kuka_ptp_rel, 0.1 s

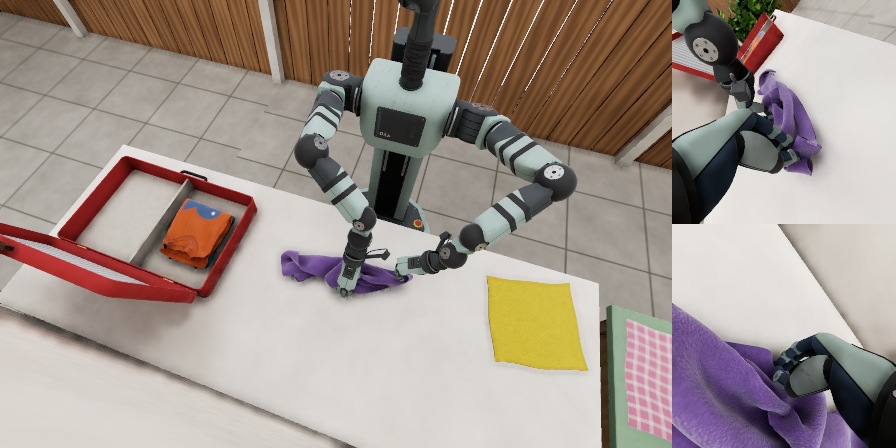R joints 102 -1 56 79 56 14 -4, 559 0 14, -9 2 -100, 99 -8 -9, 3, tips 15 40 98, 17 52 103, 4 59 103, -11 61 103. L joints 114 44 49 103 26 -22 -100, 483 142 74, 0 0 -100, -23 97 0, 0, tips 12 -29 105, 18 -41 105, 3 -40 106, -11 -38 103. Torso joints 688. Base. Camera 920 77 1082, -46 -16 -87, -33 94 0

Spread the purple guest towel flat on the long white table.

R: GRIP(6.9)
R: SET_thumb({thumb_x -0.3, thumb_y -3.5, thumb_z 1.3})
R: SET_index({index_x 0.0, index_y 1.8, index_z 0.5})
R: SET_ring({ring_x 0.0, ring_y -1.7, ring_z 0.0})
L: GRIP(0.1)
